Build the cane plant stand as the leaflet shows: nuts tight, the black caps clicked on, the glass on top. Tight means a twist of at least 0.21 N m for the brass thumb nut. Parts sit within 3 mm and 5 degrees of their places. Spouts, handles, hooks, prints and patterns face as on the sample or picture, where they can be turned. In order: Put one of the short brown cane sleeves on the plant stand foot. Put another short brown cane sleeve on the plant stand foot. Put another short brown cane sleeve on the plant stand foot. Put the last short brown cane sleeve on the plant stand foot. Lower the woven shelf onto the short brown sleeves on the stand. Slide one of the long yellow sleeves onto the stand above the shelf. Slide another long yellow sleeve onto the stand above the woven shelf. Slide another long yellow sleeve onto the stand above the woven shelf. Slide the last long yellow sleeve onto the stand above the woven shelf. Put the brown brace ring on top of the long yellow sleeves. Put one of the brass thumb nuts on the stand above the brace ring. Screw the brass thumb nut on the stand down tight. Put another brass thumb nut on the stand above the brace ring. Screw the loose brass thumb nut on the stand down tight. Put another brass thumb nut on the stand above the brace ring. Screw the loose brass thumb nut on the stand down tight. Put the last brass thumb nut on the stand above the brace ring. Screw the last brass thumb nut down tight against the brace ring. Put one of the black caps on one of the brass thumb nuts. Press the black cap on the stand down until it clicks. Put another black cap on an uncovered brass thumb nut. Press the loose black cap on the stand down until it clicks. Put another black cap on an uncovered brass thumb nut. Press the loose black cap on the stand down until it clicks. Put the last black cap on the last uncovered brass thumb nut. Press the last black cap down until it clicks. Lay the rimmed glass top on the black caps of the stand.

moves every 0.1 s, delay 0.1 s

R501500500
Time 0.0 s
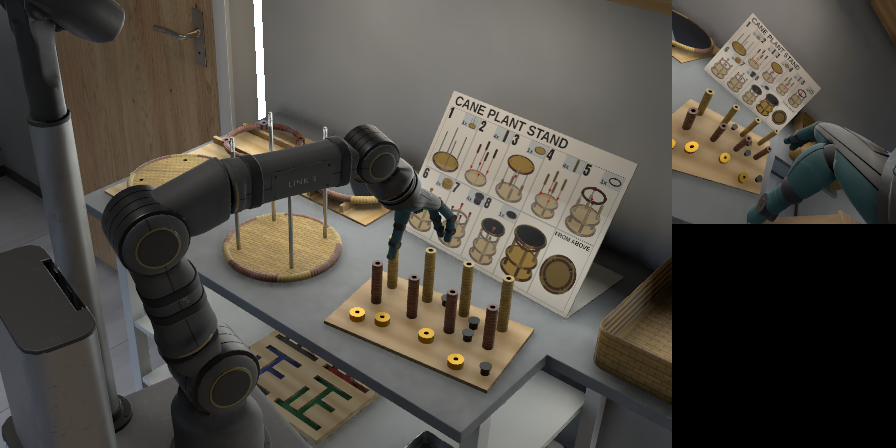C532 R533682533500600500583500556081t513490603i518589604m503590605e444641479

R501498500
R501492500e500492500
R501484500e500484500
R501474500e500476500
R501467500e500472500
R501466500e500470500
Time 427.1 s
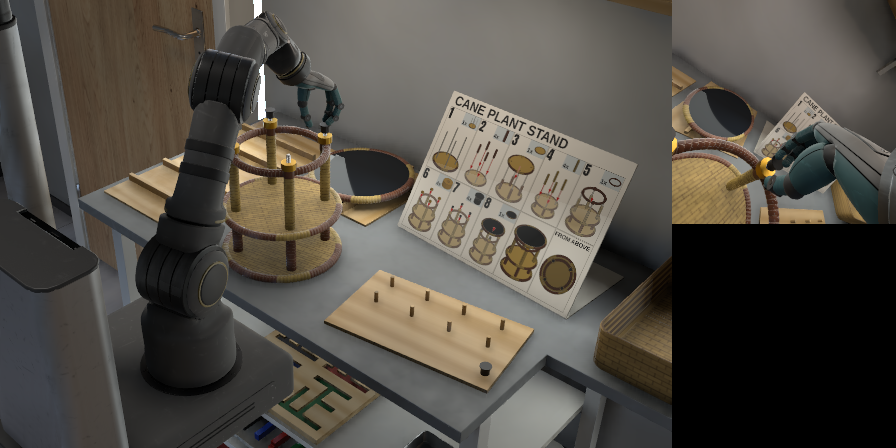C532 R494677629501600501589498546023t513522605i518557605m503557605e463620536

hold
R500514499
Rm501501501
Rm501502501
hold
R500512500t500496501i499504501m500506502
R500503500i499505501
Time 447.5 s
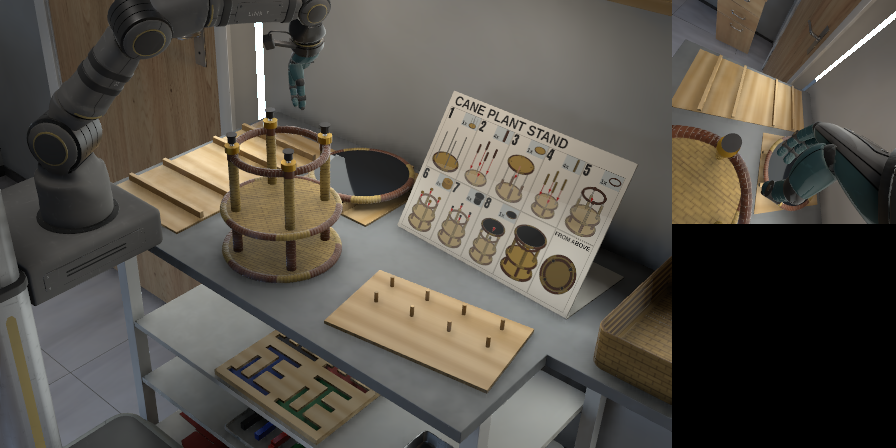C532 R485680656507594468479533592035t512515605i518563605m503563605e424625607

R504549576487464493500
R503556570488464491500
R502563564488464490500
R501570554489464489500
R501573545490465488500
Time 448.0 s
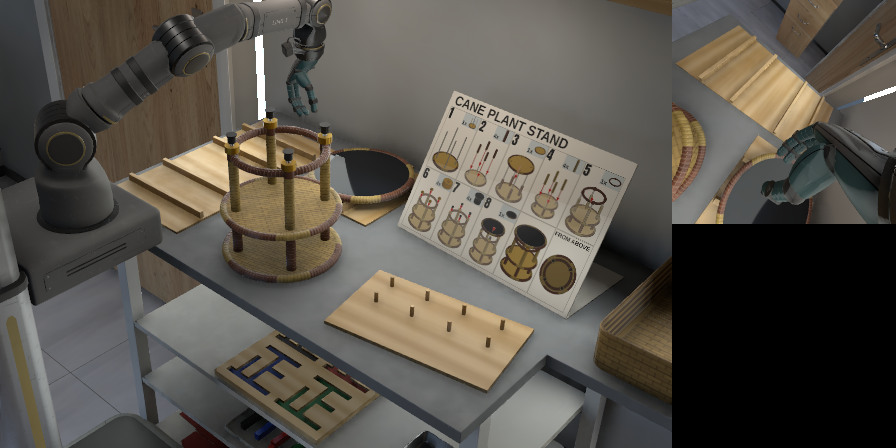C532 R488701686535585461443552563035t512515605i518563605m503563605e435647635

R500571532492468489500
R500564521494472490500
R499551512496478492500
R500537506498484494500
R500521503
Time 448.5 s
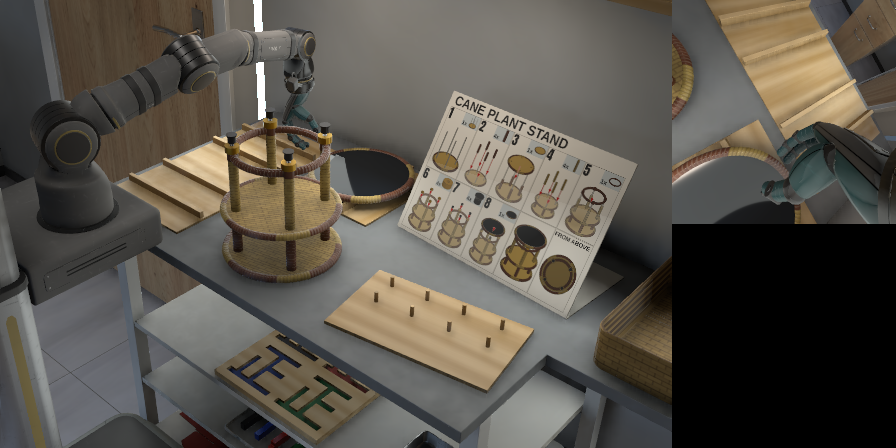C532 R489725697559576471432565534035t512515605i518563605m503563605e434657644

hold
R500504500
hold
hold
hold
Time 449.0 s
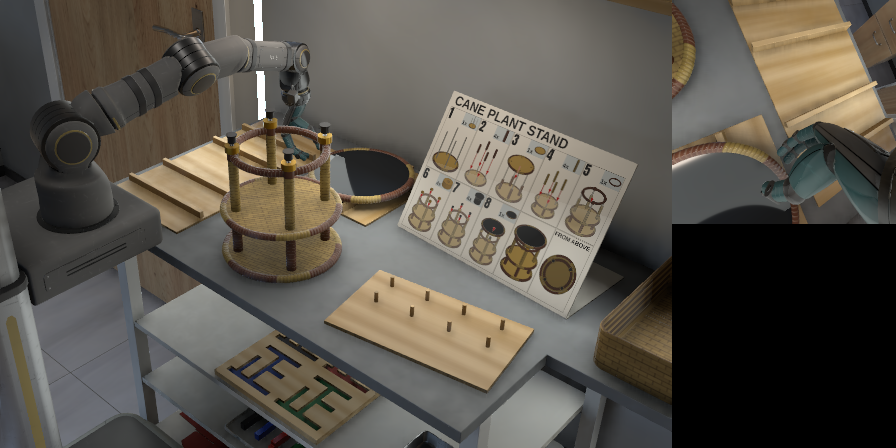C532 R489729698562574474432567529035t512515605i518563605m503563605e434657644

hold
hold
R500499499
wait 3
R500507499
R500514499499499500500
R500521498
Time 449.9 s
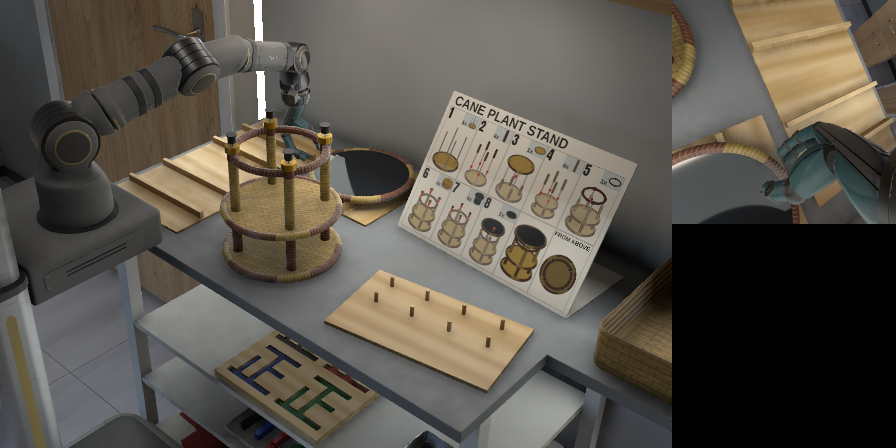C532 R489730698562574474432567529035t512515605i518563605m503563605e435658644

R501523498
R503521497
R505517497
R508510496
R510506495
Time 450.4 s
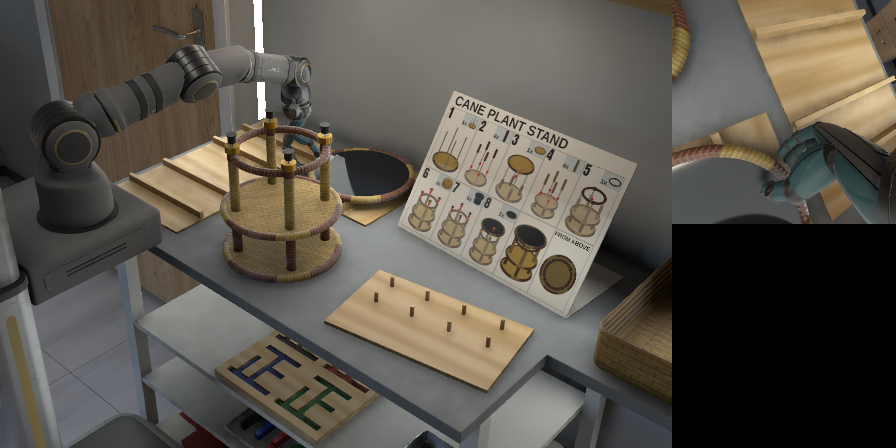C532 R490738697562574474432567528035t512515605i518563605m503563605e435662645

R511502495
R512500495
R510499496499500499500
R509498496498500496500
R505497498496500491500
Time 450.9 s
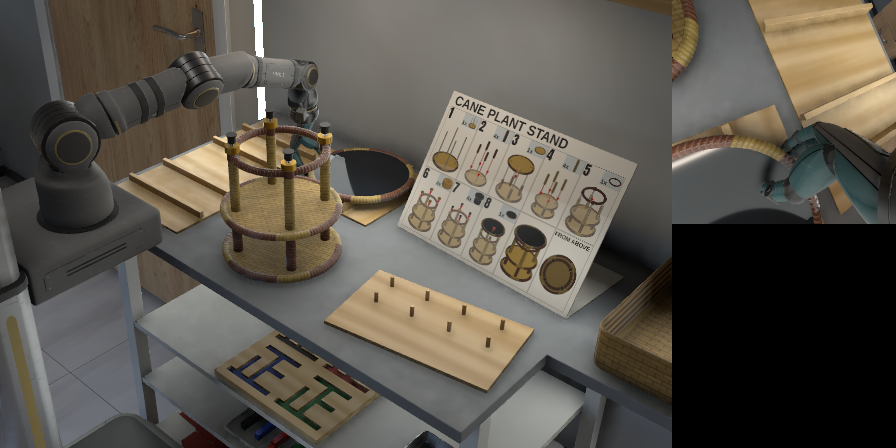C532 R494738695563573474432568528035t512515605i518563605m503563605e436665645

R501497499495500486500
R498496501493500483500e492483504
R497496501492500481500
R497495501492500480500
R497495501492500480500i500499500
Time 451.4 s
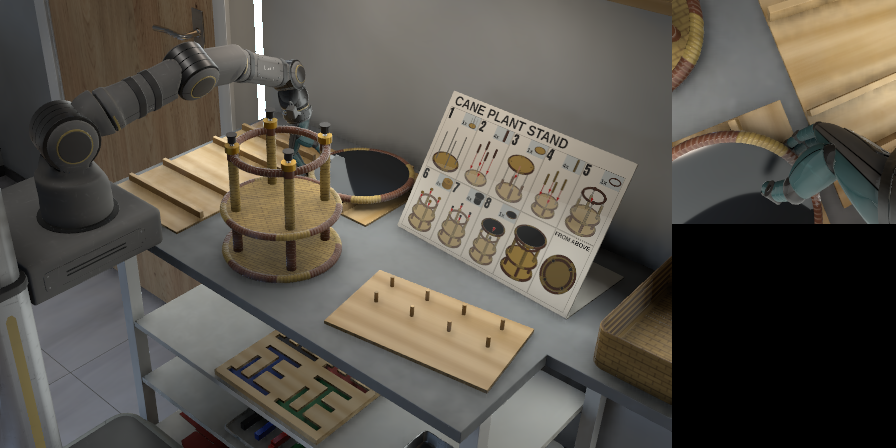C532 R494737695576557468448582521036t512515605i518565605m503563605e433659647

R498495501492500480500
R498494500492500480500i500497500
R498495501492500480500
R499495500492500481500i500496500
R501496499493500484500
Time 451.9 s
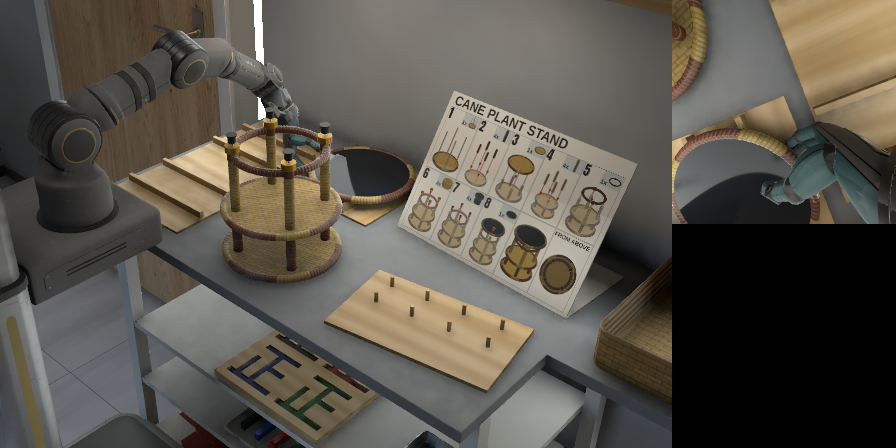C532 R494734695587532463471595512036t512515605i518565605m503563605e427657653

R504496498495500488500
R506497497497500492500i499496500
R509498496498500495500
R511499495498500496500
R511499494499500496500i500497500
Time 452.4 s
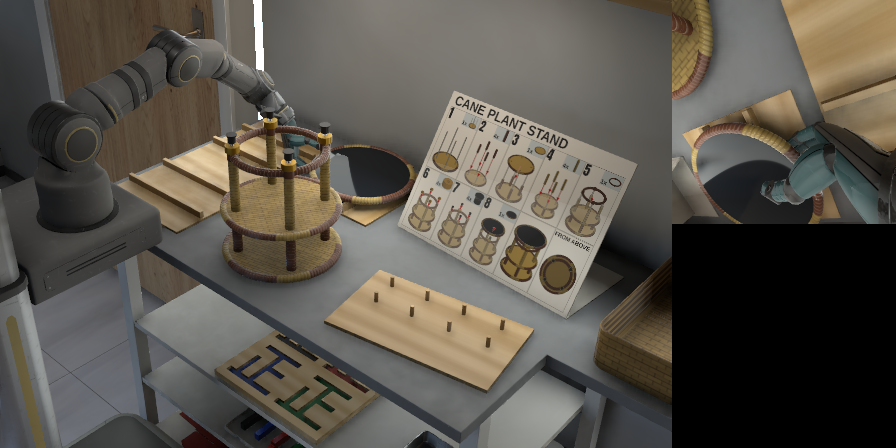C532 R495733695590520462482598507035t512515605i517563606m503563605e425658655

R509498495499500494500
R504497497499500491500
R501497499499500489500
R499497500499500489500i500499500
hold
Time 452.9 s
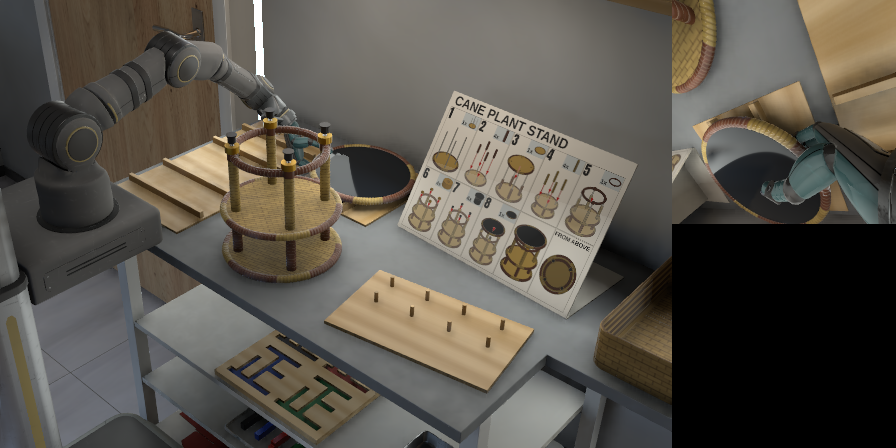C532 R498732693592509462493600506035t512515605i517562606m503563605e423659657

hold
Ri501499499
hold
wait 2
Rt501508500i499500500m500501500
Rt502515500i499494500m500495500
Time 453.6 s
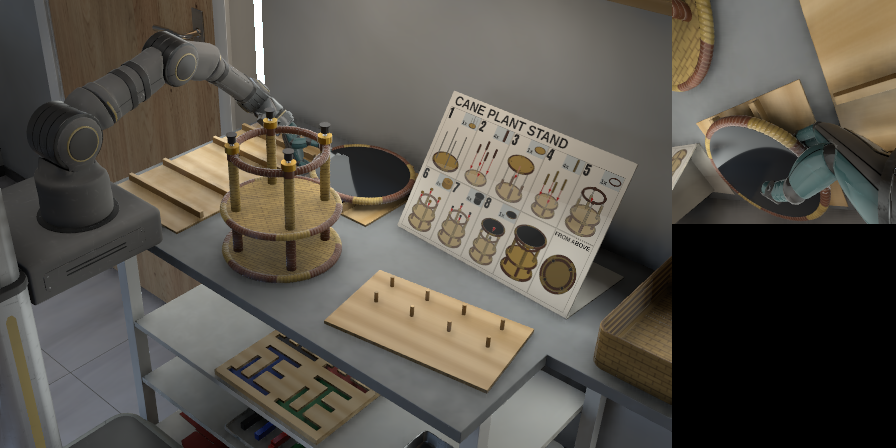C532 R498732694592505462496600505035t512515605i518563605m503564605e422659658

Ri500491501m500489500
hold
hold
Ri500495500m500496500
Ri500495500
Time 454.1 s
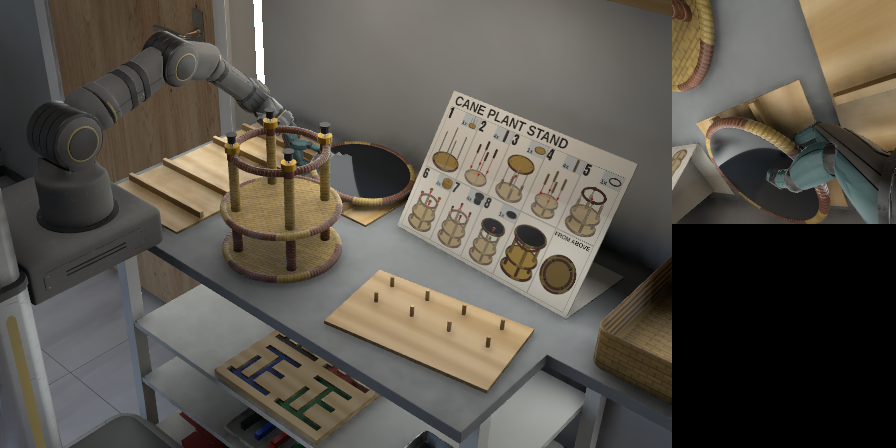C532 R498732694592505462496600505013t514530605i518556606m503556606e422659658

Ri500495500
Ri500495500
Rm500497499
Rm500495499
Rm500494499
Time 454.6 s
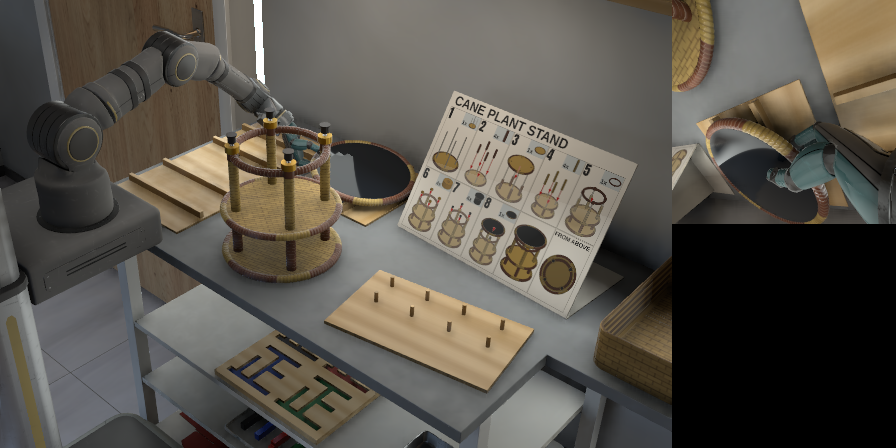C532 R498732694592505462496600505010t515530605i519553607m503553606e422659658

Rm500494499
Ri499497499
Ri499496499
Rt500506499i500495499
hold
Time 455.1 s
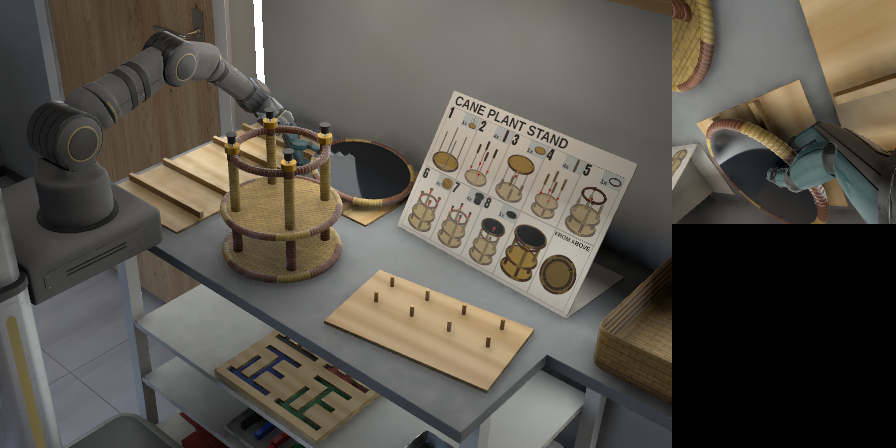C532 R498732694592505462496600505006t515530605i518550606m503549606e422659658

Ri500495499
Rt500505498
Rt500507497
Rt500509496
Rt499510496
Rt499511496
Rt499511496
hold
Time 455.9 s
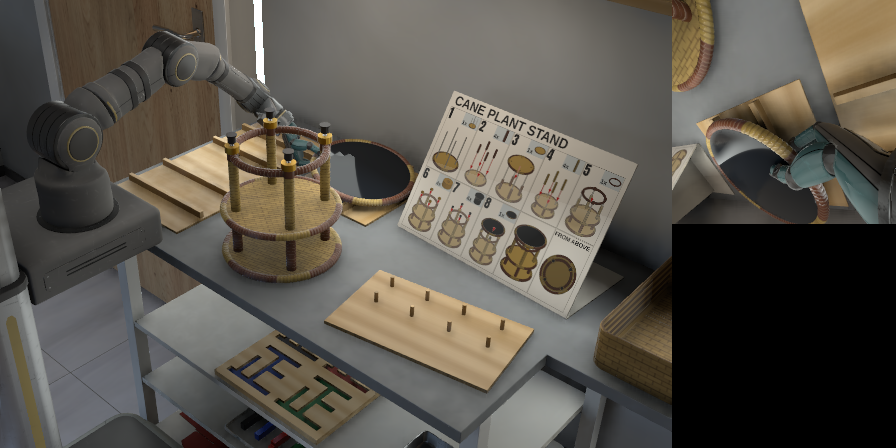C532 R498732694592505462496600505001t514536603i518550607m503550606e422659658

hold
R501497499498501496500
R501495499496501493500
R500493499494500490500
R500492500493500488500
R500492499492500487500
R500491500492500487500
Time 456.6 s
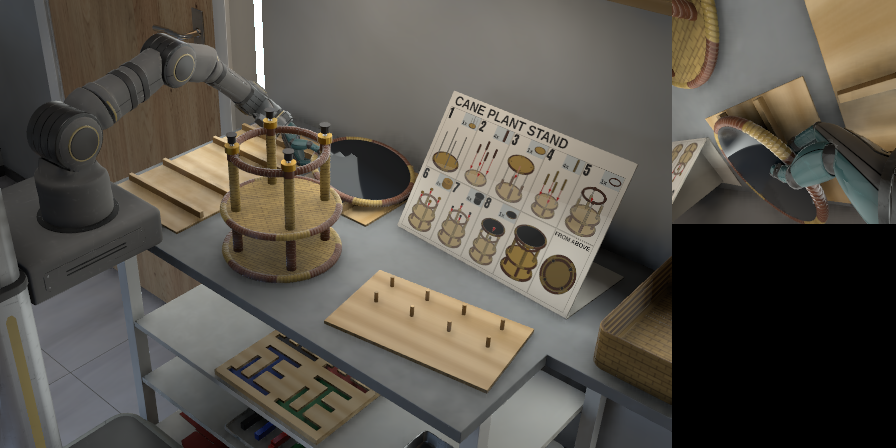C532 R498730693592496461504600500002t514536604i518551607m503550606e421661660

R500489499492500486500t498501500
R500487499492500487500
R500483499493500487500t498502499
R500479499493500489500t499507497m500493498
R500475499494500489500t500514494
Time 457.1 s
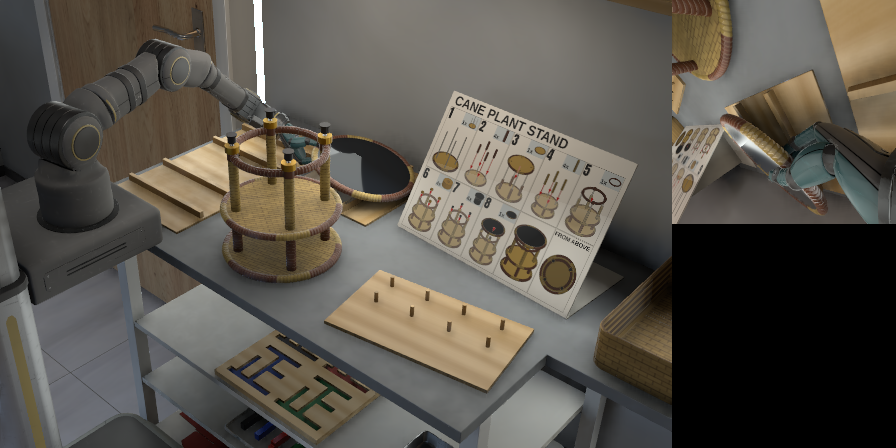C532 R498726693590478462520598491010t512530605i519552608m503553607e418664663

R500474499494500490500t502519492
R500475500495500490500
R500477499496500491500
R500483500497500494500
R500489499498500496500
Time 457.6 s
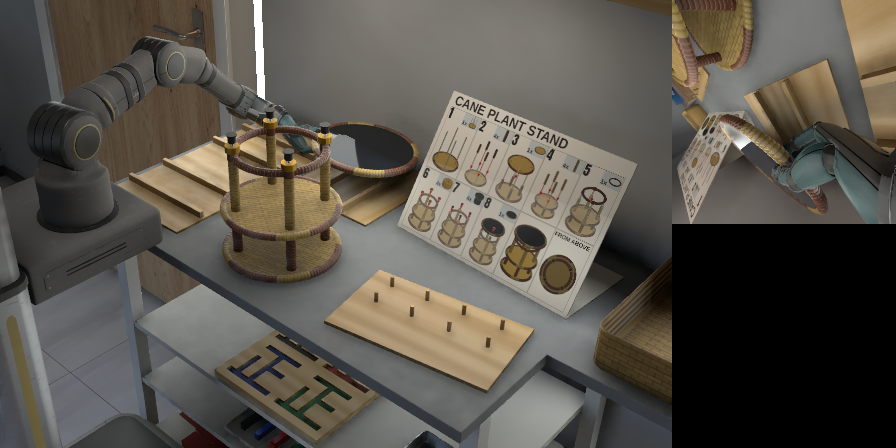C532 R498717694587466464530594484005t512536603i519553608m502554607e415663664

hold
hold
R501498499499500498500
hold
hold
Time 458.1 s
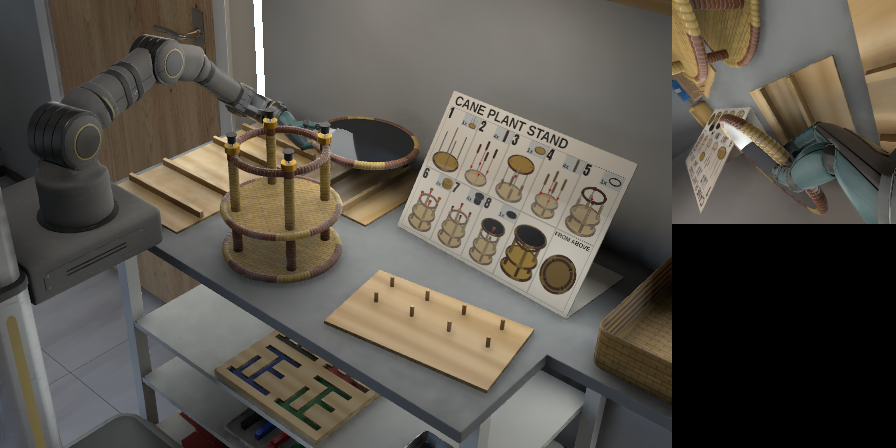C532 R497715694586463465532593483005t512536602i519553608m502554607e415662664

R500489498500500498500
R499480498
R498466497
R497457496e497468490
R497450495
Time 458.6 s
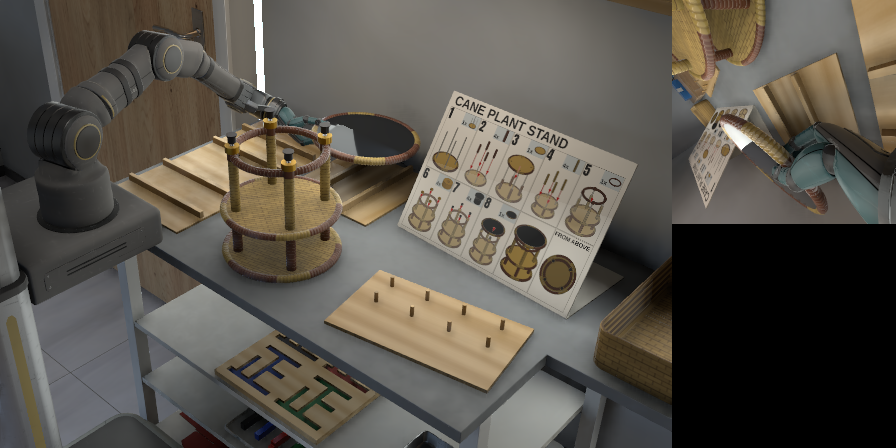C532 R497709693586463465533593483005t512536602i519553608m502554607e414656663

R496446494499499498500
R495444491500497497500
R493443487500495497500
R490443482501493497500
R488444478501491497500
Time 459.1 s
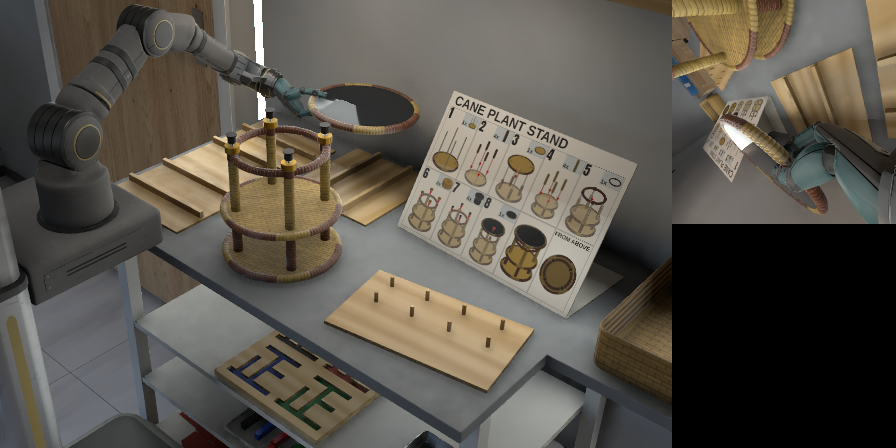C532 R495690691587462468534593484005t512536602i519553608m502554607e410639656

R486445475502490497500
R485447473502490498500
R486451473502490498500
R487456474501491498500
R489464479501493498500
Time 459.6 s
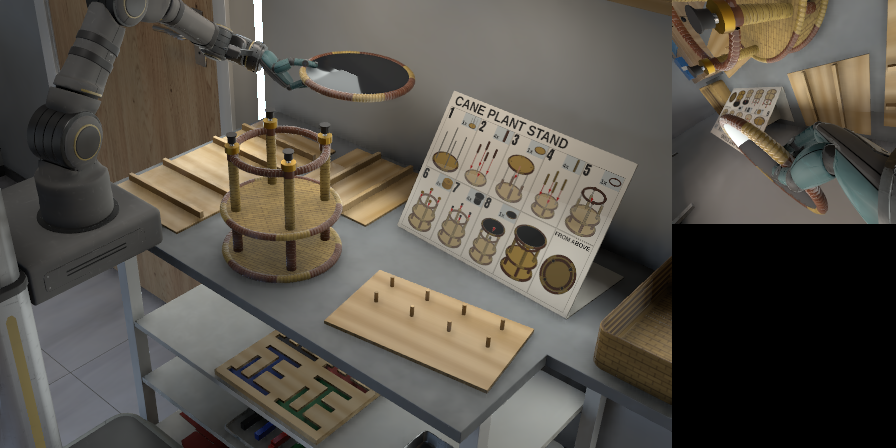C532 R491672683590462478537593490005t512536602i519553608m502554607e403624644

R492473484501495498500
R495483490
hold
hold
R500497499500500498500
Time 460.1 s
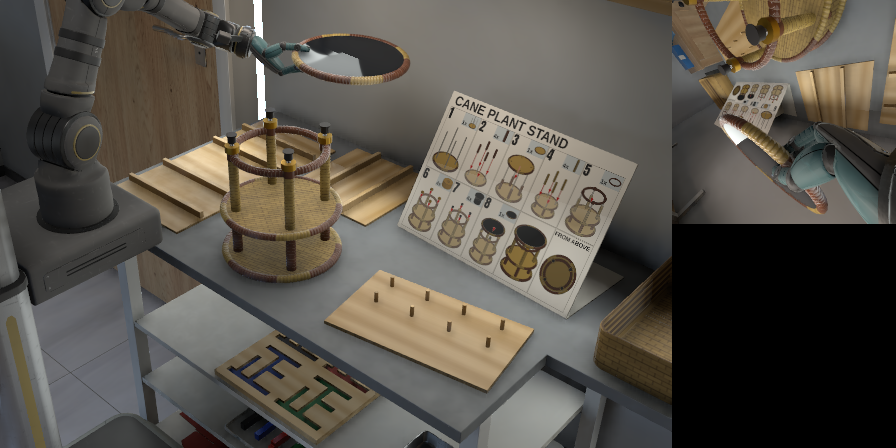C532 R487662677591462483537593494005t512536602i519553608m502554607e397616633

hold
hold
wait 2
B497499500
B488498500
B474496500
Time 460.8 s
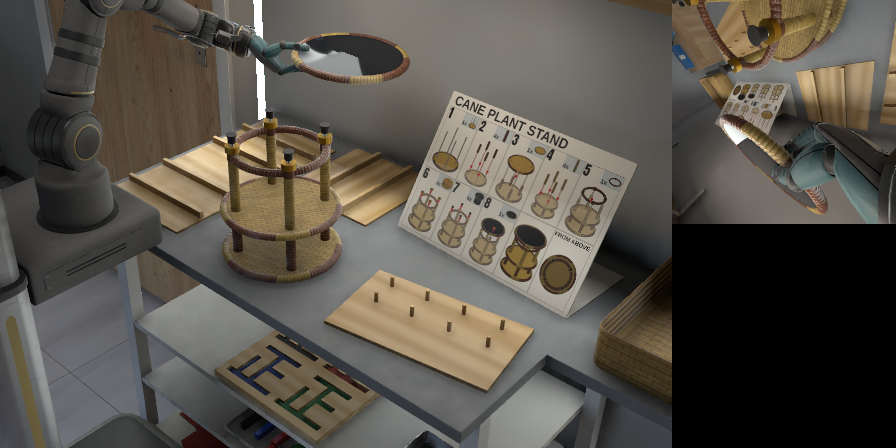C532 R487662676591462483538592494005t512536602i519553608m502554607e396616632

B460494501
B449492501
B441490501
B435489501
B433489501
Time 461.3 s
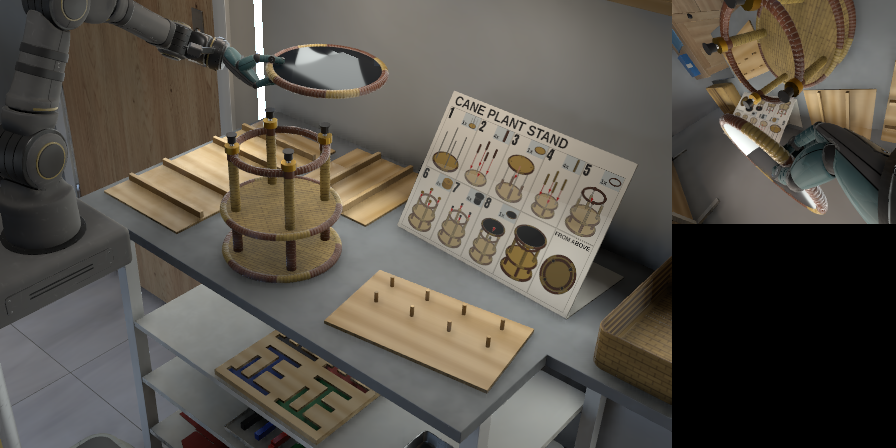C532 R472662655591462484538592494005t512536602i519553608m502554607e382616611

B434489501
B439490500
B447491500
B458493501
B471495501
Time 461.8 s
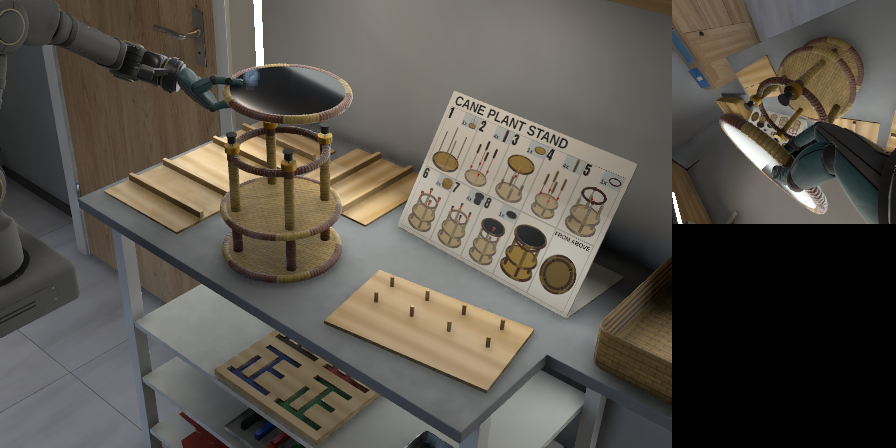C532 R455661630591462484538592495005t512536602i519553608m502554608e366616586

B485498500
hold
hold
hold
hold
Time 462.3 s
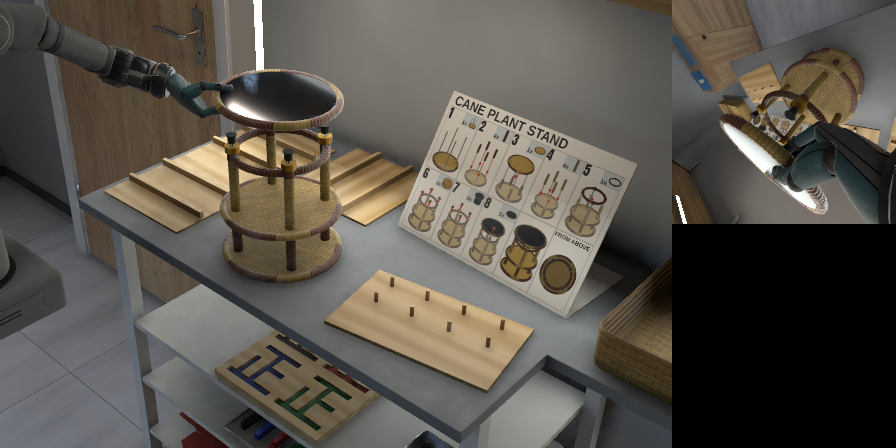C532 R453662628591462484538592495005t512536602i519553608m502554608e363616583

R500505498
R500513497
R500520497500500499500
R500523496
R500522496
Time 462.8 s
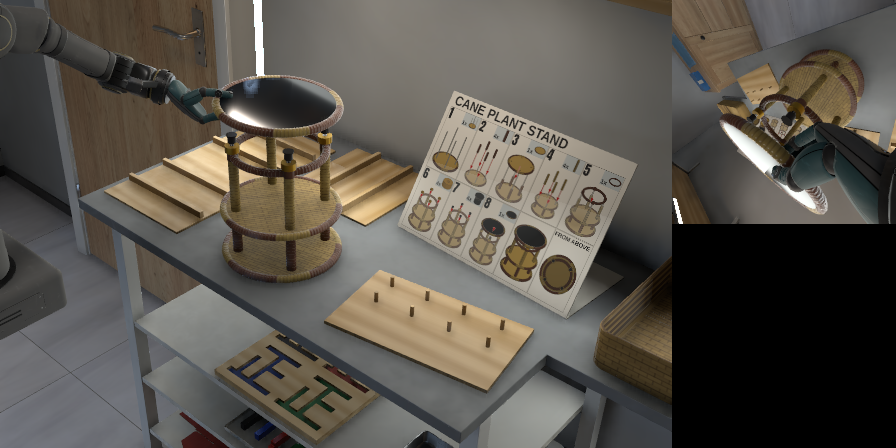C532 R453666627591462484538592495005t512536602i519553608m502554608e364617584

R500520496
hold
R500507498
hold
R501500499
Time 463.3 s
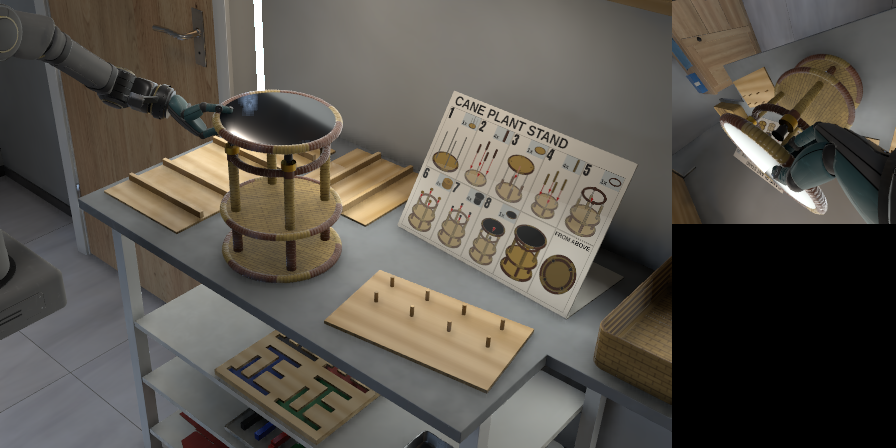C532 R453672626591462484537593495005t512536602i519553608m502554608e365618586

hold
hold
R501501499500500499500
R501505499499499499500
R501508499499499500500
R502509500500500501500
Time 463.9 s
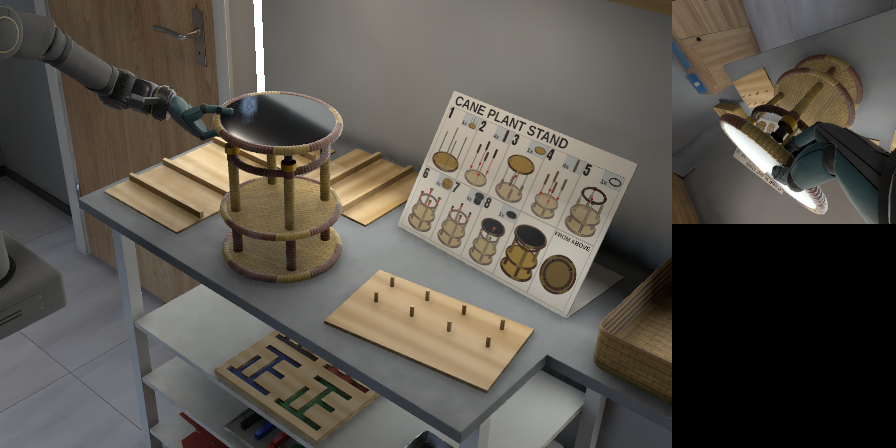C532 R453673626591463484537593495005t512536602i519553608m502554608e366619587

R502507500501500504500
R502505500501500507500
R501504499502500510500
R501504499502500512500
R502505499502500513500
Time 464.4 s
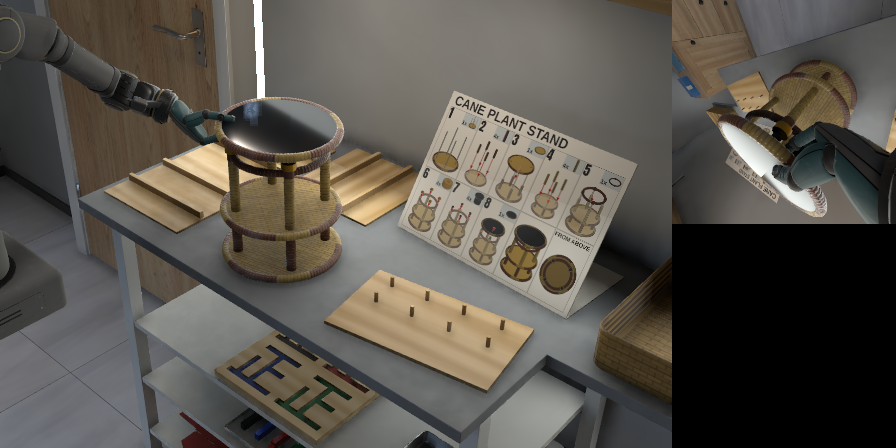C532 R454676626594469484531595495003t512537602i519553608m502553607e366619587

R502505500502500513500
R502504500502499512500
R502503500502499510500
R502503500501499507500
hold
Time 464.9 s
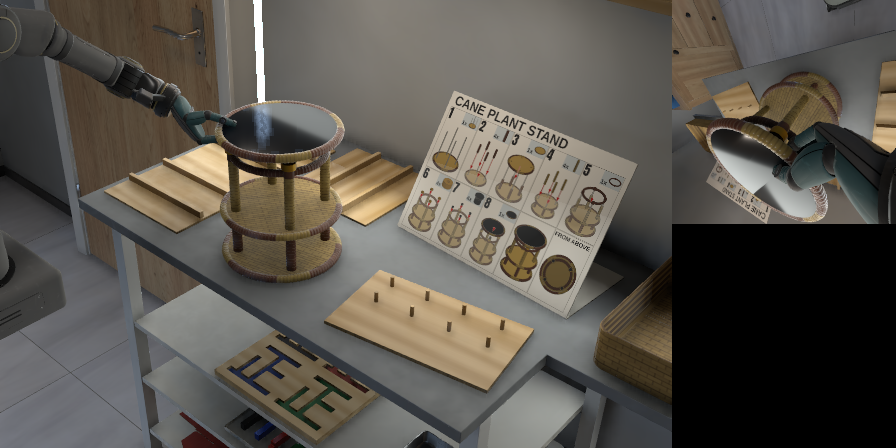C532 R454678626598486484514599498001t512537602i518551607m502551607e366617583

Ri500495498m500496498
R501502500500500501500i500495499
Rt502513494m500497499
Ri499496499
hold
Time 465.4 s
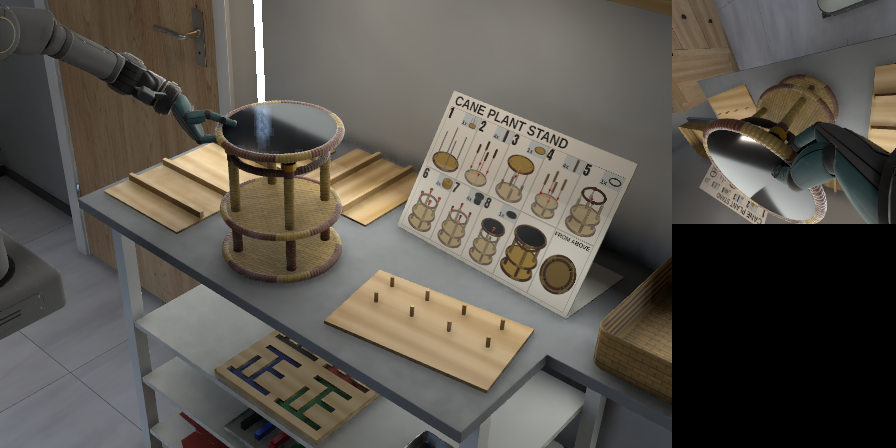C532 R454678626598488484512599499001t512536602i519550607m502551607e366617583

R500502501500501501500
R499503502
hold
R499503502500501500500
hold
hold
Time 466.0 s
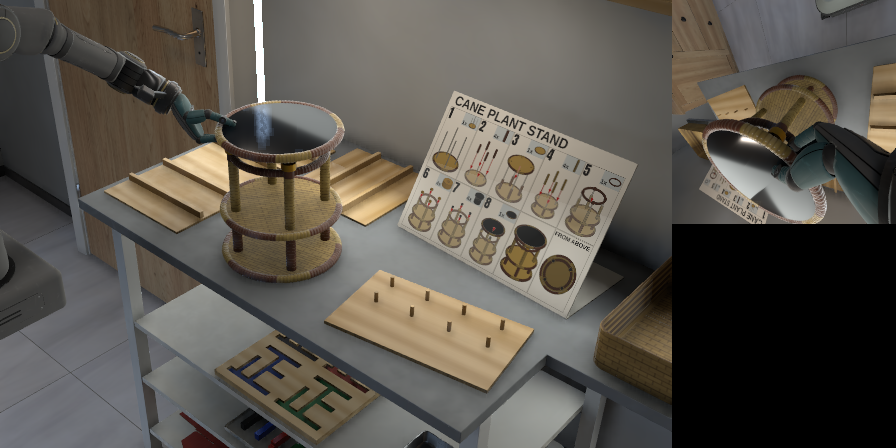C532 R454678626598489483511599499001t512536602i518550607m502551607e366617583

hold
R499502502
R498502504500501500500
hold
hold
hold
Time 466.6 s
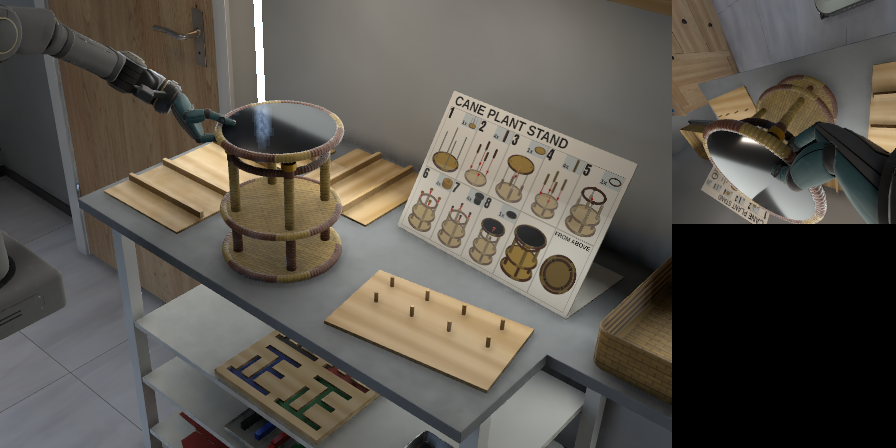C532 R454678626598488482512599498001t513536602i518550607m502551607e366618584

hold
R498504502500500502500t501510496i500497499m500498499
Rt500503499i500499500m500499500
R498504502500500503500t500499500i500501500m500501500
R499503501500500504500i500502500m500502500
R499502501500500504500t499500499i500503500m500503500
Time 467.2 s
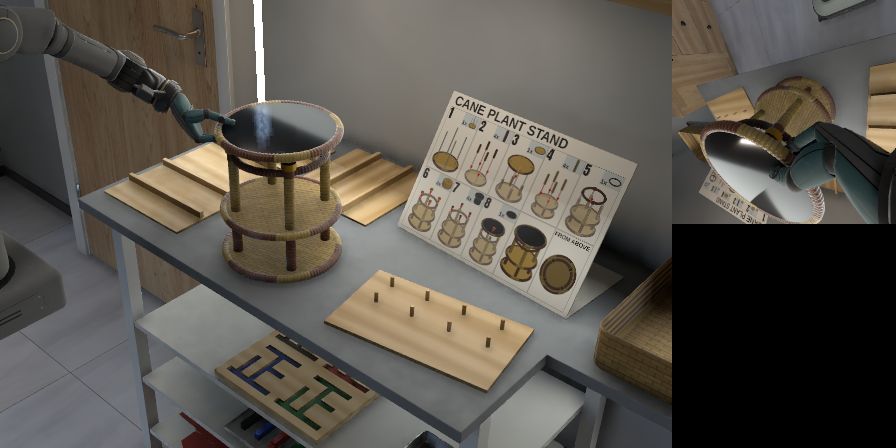C532 R453679627598491481509600498006t513532604i518551607m502551607e367618584

R499500501500500505500t499500499i500504500m500503500
R498500501501500505500t499496499i500507499m500506499
R497499501501500505500t500488500i499510499m501509499
R496500501501500505500t500480501i499511499m501510499
R495500501t500487501i500507499
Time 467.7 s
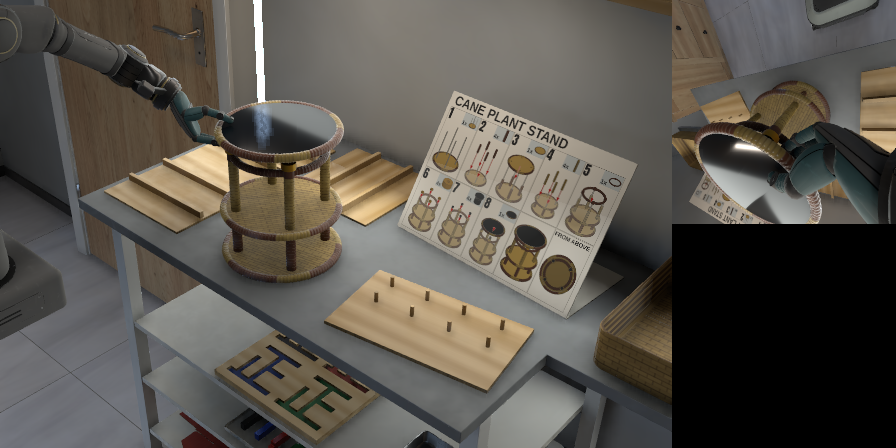C532 R452679627598496481504600499022t513524603i518560606m502559606e366617583

R494500501500500503500i500503499
R492500501
R489500501
R486500502t500501500i500499500
R481500503
